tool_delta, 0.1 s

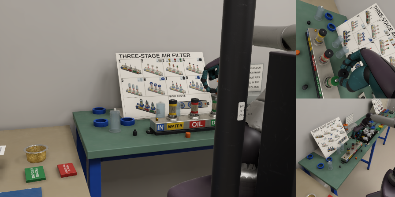R 254 255 1245, 0 100 1, -89 0 46, 20, tips 15 28 124, 24 62 125, 5 63 125, -10 42 56, -22 41 51. Base. Camera 409, 0 23 97, 100 -2 0

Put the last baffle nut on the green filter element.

R495484510500501491486t502522493i498488496m500490496r500500500l501500500 B500500500
